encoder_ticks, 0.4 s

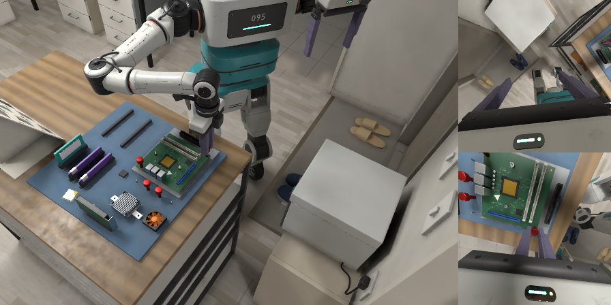R joints 75 60 -70 119 -93 100 -165, 394 -261 72, 0 0 -100, -67 74 0, 19. L joints 129 35 -86 103 128 -107 74, 346 136 327, 0 0 -100, 0 -100 0, 128. Torso joints 355. Base. Camera 1029 -497 903, -56 28 -78, 38 92 6
2901,2729,1252,3401,987,3181,173,19,3513,2451,1068,3217,3506,831,2894,128,355,0,0,2048

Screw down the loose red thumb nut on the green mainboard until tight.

2898,2729,1256,3402,986,3183,314,0,3513,2451,1069,3217,3506,830,2894,128,355,0,0,2048
